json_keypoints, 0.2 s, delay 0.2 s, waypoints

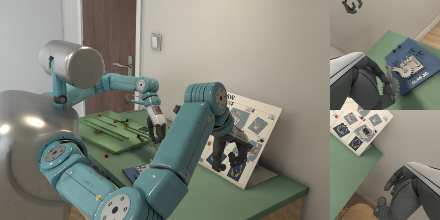R 490 -392 208, 0 0 -100, 99 15 0, 8, tips 18 30 107, 18 63 108, 6 43 74. L 507 65 92, -2 -3 -100, -11 99 -3, 2, tips 18 -34 107, 19 -56 108, 6 -45 65. Base. Camera 34 -958 574, 42 86 -30, 90 -43 5
{"right": {"points": [489.8, -391.9, 327.5, 476.6, -393.9, 207.5, 504.2, -389.8, 207.6], "thumb": [17.7, 30.4, 106.6], "index": [17.7, 63.3, 108.0], "middle": [6.4, 43.2, 73.6]}, "left": {"points": [508.7, 68.8, 211.8, 505.6, 75.5, 91.5, 508.0, 53.8, 92.2], "thumb": [17.8, -33.6, 106.9], "index": [19.0, -56.1, 108.4], "middle": [6.1, -44.8, 65.1]}, "base": [0.0, 0.0, 0.000]}

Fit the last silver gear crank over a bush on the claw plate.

{"right": {"points": [489.8, -391.8, 327.3, 476.0, -394.3, 207.2, 504.4, -390.1, 207.3], "thumb": [17.7, 29.7, 106.7], "index": [17.7, 63.2, 107.9], "middle": [6.3, 43.5, 72.9]}, "left": {"points": [508.2, 68.7, 212.3, 505.4, 74.5, 92.1, 507.6, 54.5, 92.8], "thumb": [18.6, -37.5, 104.9], "index": [19.7, -51.9, 105.8], "middle": [6.1, -44.8, 65.3]}, "base": [-38.8, 83.6, -0.231]}
